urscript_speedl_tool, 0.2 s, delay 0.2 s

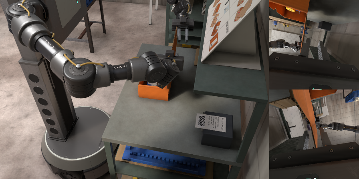R 126 670 939, 20 31 93, -98 0 22, 33. L 210 741 1171, -9 32 -95, 100 0 -9, 24. Base. Camera 1725, -3 67 74, 100 4 0

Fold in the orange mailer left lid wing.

speedl(in_tool([0.000, 0.000, 0.000, 0.00, 0.00, 0.00]), a=5) # right
rq_move(255) # right
speedl(in_tool([0.000, 0.000, 0.000, 0.00, 0.00, 0.00]), a=5) # left
rq_move(199) # left
set_base([0.000, 0.000, 0.00])
